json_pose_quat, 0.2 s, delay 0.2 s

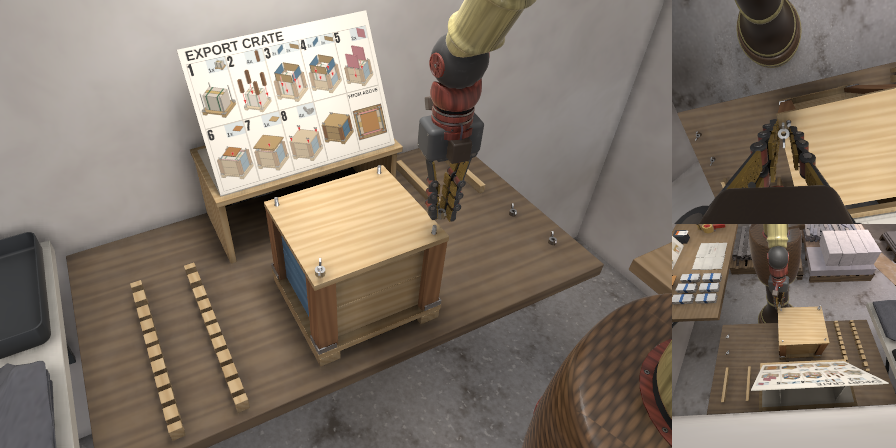R 523 -140 289, -1 0 -100, 45 89 -1, 16. Base. Camera 86 478 917, 57 -48 -67, -66 -75 -3
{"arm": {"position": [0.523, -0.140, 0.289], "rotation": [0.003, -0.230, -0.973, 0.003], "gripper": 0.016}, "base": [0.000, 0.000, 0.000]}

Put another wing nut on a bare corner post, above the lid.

{"arm": {"position": [0.527, -0.128, 0.281], "rotation": [0.002, -0.214, -0.977, -0.003], "gripper": 0.000}}
